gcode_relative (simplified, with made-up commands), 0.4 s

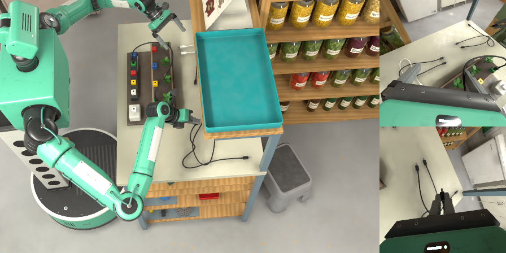R 642 -172 174, 70 6 -71, 68 -34 65, 11. L 612 236 231, 54 -50 -68, -72 -69 -6, 110. Base. Camera 512 -987 1649, 6 47 -88, 99 -15 -1

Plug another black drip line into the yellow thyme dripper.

T1 G91 G1 X-69.7 Y40.9 Z16.0 A-19.9 B1.9 C21.9 S0.0
